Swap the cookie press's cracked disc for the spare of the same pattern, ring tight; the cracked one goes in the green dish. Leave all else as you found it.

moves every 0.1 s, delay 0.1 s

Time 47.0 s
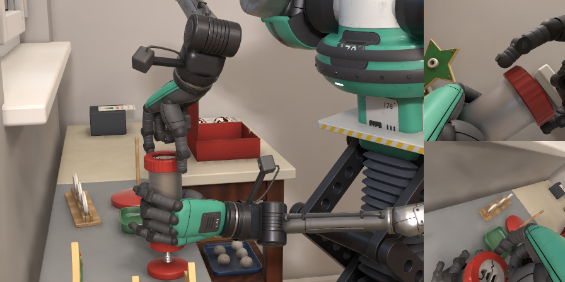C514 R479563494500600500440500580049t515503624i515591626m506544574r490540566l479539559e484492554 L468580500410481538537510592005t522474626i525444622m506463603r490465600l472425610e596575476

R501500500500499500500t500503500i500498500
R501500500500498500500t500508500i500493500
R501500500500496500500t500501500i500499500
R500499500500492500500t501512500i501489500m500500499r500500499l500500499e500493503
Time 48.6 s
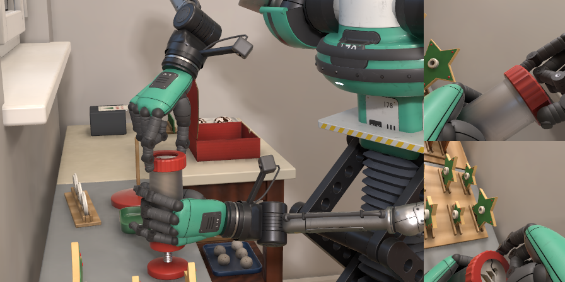C514 R479563494499600500449500414036t516512624i513584625m506544567r490540559l479540553e473484592 L468580500410481538537510592005t522474626i525444622m506463603r490465600l472425610e596574476

R501500500500465499500t499507500i503490500m500500497l500501498
R501500499499467499500i502490500m500501498l500501499
R500500499499467498500t501513499i502485499r499502499l500501500e491528509
R500500500500467499500t503524496i503476497m500501501r499501500
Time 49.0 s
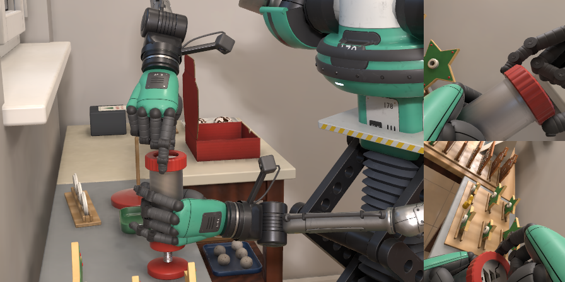C514 R479563494499600500499500400038t514511625i515584625m506544564r490541557l479541551e473485597 L468580500410481538537510592005t522474626i525444622m506463603r490465600l472425610e596575476

R500501501500464500500t504538491i504463492m500500501
R501500500500459499500t504541489i504460490
R502500499500455499500t504539490i504462490m500500499r500501499
R501500499500451499500t503535491i505465492l500501499e499521465
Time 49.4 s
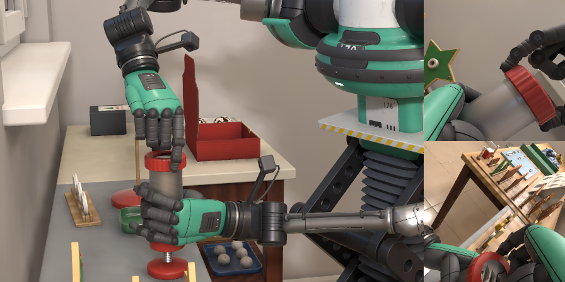C514 R478563494500600500553500415037t515512625i513583625m506545565r490542557l478541552e470499597 L468580500410481538537510592005t522474626i525444622m506463603r490465600l472425610e596575476

R501499499500447500500t502530494i505471495m500500498
R501499499500445500500t501523496i504478497e507510448
R501499499500444499500t500517498i503484499
R501499500500444500500t500513499i502488499e517502444
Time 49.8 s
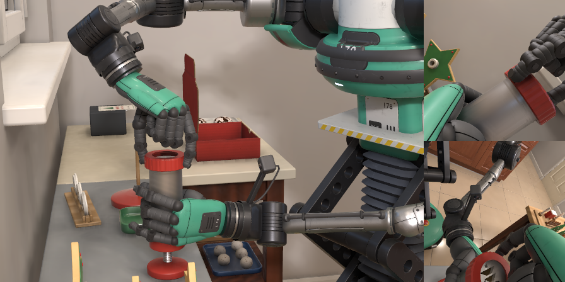C514 R478563494500600499597500477038t515511624i515583625m506545563r490543556l478542551e471506579 L468580500410481538537510592005t522474626i525444622m506463603r490465600l472425610e596575476

R501499500501446501500t500511499i501490499
R501498500501454501500t501515499i501488499
R500498500501465501500t501523497i501482498m500500501e516496470
R499497500501480501500t502533494i502473495
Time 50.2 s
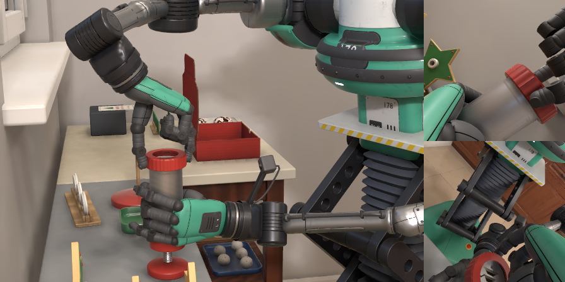C514 R479563494502600499588499548039t515509624i516582625m506545563r490543556l478542551e479508559 L468580500410481538537510592005t522474626i525444622m506463603r490465600l472425610e596575476

R500495500t502535493i502470494
R500496500501499502500t503533493
Rt503531494i503472495m500500499
Rt502529495i503474496
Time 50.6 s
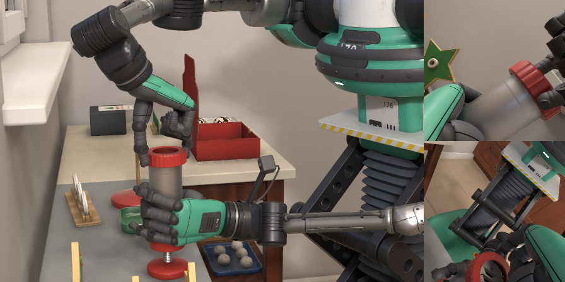C514 R478562494501600500582499558037t516511624i515582625m506545563r490543556l478542551e481506555 L468580500410481538537510592005t522474626i525444622m506463603r490465600l472425610e595574476

Rt501526496i502476497
R500499501500502500500t501522497i501480498
R500499501500509500500t501520497i501481498
R500499501500519500500
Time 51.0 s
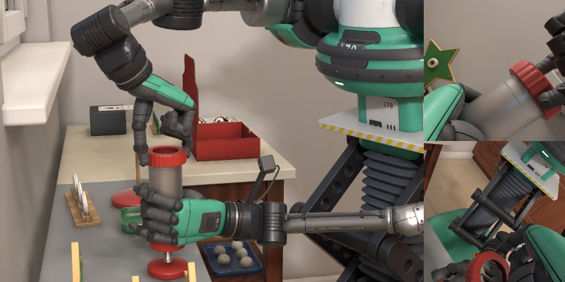C514 R478562494501600500583499555038t516511624i515583626m506545562r490543556l478542551e481506555 L468580500410481538537509592005t522474626i525444622m506463603r490465600l472425610e595574476

R500498500500531500500t501523497i502478497
R500497500500539501500t501526496i502474496e484498534
R500493501500543501500t502528495i503473495
R500489501499544500500i503472495e484492545
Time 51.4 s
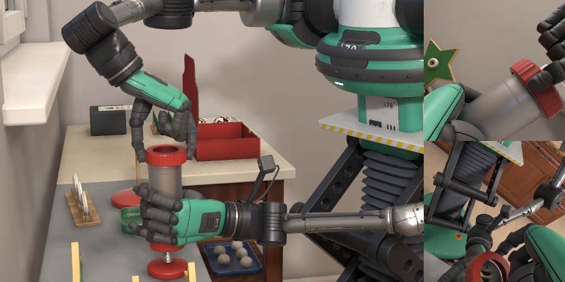C514 R478561494499600501599501510037t516511624i514583625m506545562r490543556l478542551e476506564 L468580500410481538537509592005t522474626i525444622m506463603r490465600l472425610e595574476

R501485503499544500500i503473495e487489548
R501484507499544500500t501527495e490488550
R503493515499544500500i502474496e494490557
R504505522499544500500t501526496i502475496e499491561
